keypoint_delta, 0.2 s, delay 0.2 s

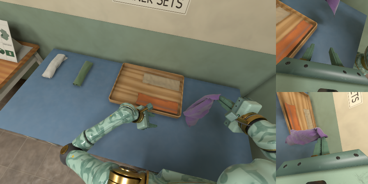R 352 457 259, -10 50 86, 13 -85 51, 3. L 124 726 270, 71 70 10, 12 1 -99, 50. Base. Camera 874, 4 85 53, 100 -5 0

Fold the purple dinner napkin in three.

R500500500499504498501496502 B500500500
